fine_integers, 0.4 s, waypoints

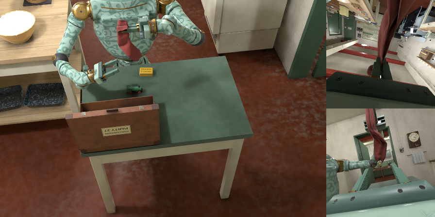R 494 -72 253, 0 92 38, 100 1 -1, 61. L 500 -8 487, 0 -100 -1, 100 0 0, 4. Base. Camera 1883 31 1542, -64 6 -77, 12 99 -2
49433,-7203,25299,-9133,-9118,-13605,6148,50014,-827,48740,12104,12155,-12067,394,0,0,0

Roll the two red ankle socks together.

48975,-3995,26561,-8976,-9085,-13695,7248,50011,-798,48748,12112,12136,-12040,0,1,10,1
